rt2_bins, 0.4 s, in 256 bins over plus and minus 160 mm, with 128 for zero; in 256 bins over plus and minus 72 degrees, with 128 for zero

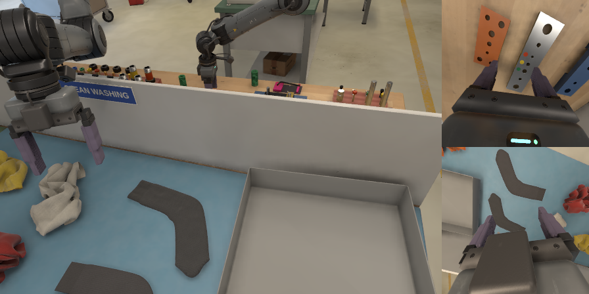R 598 -221 385, 24 0 -97, 0 -100 0, 94. L -87 93 68, 0 0 -100, 95 -32 0, 72. Base. Camera 1017 15 727, -75 6 -66, 16 98 -9

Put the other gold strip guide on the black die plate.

0 128 128 128 128 128 128 0 101 61 116 128 128 133 60 128 128 128
